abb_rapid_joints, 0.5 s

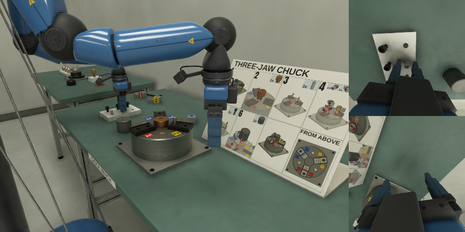R joints 15 17 79 0 -95 13, 524 -334 142, 0 0 -100, -47 -88 0, 94. L joints 7 -12 94 0 -82 -1, 349 250 42, -1 0 -100, 11 -99 0, 30. Torso joints 845. Base. Camera 276 -839 398, 26 90 -35, 96 -29 -3
T_ROB_R: MoveAbsJ [15.0,16.6,79.0,0.0,-95.4,13.0], vmax, fine, tool0;
T_ROB_R: g_MoveTo 94.0;
T_ROB_L: MoveAbsJ [7.2,-11.7,93.6,-0.1,-82.3,-1.0], vmax, fine, tool0;
T_ROB_L: g_MoveTo 30.3;
Set_torso [845.0];
Set_base [0.0,0.0,0.0];

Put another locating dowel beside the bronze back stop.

T_ROB_L: MoveAbsJ [7.1,-11.7,93.8,-0.1,-82.4,-0.9], vmax, fine, tool0;
T_ROB_L: g_MoveTo 0.3;
Set_base [0.1,-0.1,0.0];
